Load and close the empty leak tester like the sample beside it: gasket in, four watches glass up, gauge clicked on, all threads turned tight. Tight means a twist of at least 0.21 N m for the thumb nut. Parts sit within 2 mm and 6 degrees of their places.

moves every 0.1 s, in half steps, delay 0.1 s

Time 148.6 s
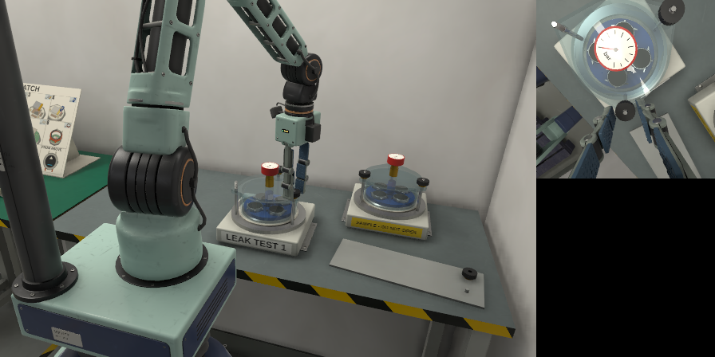C525 R518610474500600501536499593037e468487426

R501500499500394500500
R500500500500398500500
R500500500500424500500
R500500500500452500500
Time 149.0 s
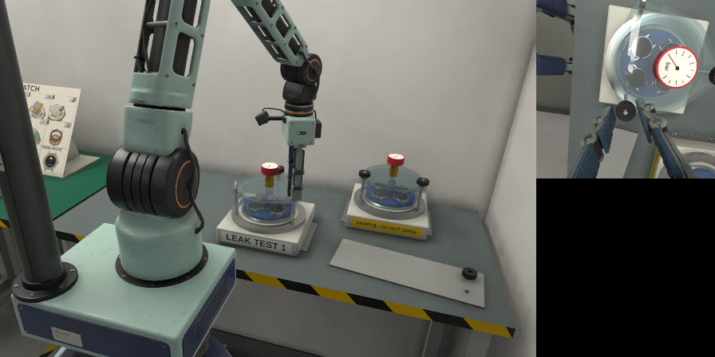C525 R518610474501600501472500596037e470486424

R500500500501478501500
R500500500501494501500
hold
R500500500500500500481
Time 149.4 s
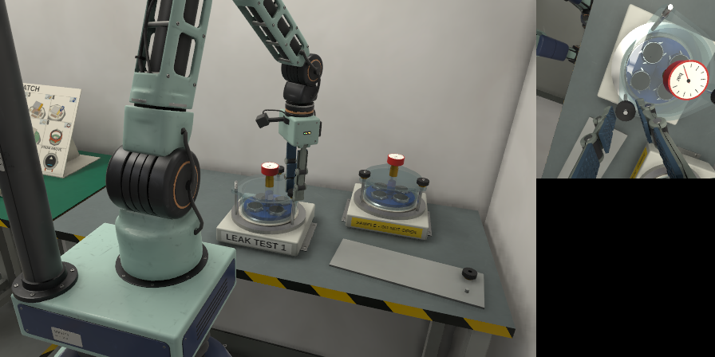C525 R518610474500600501466499594037e471486423

hold
hold
hold
hold
